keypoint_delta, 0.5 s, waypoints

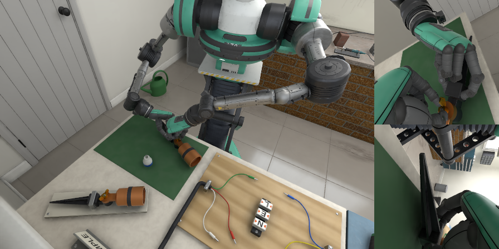R -45 637 542, 43 61 -67, 84 0 55, 27, tips 15 24 124, 24 67 125, 5 66 125, -10 43 56, -22 42 51. L -23 600 502, 1 100 -2, 97 -1 -23, 1, tips 16 -35 124, 16 -58 125, 7 -44 71, -10 -40 63, -21 -39 57. Base. Camera 1481, 2 72 69, 100 -3 0

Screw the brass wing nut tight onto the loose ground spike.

R500503500513502509488501493t507541482i498480493m500479491r500500500l500500500 L500499500487500492512500511t500487496i502511496m500500495r500500496l500499497 B500500500
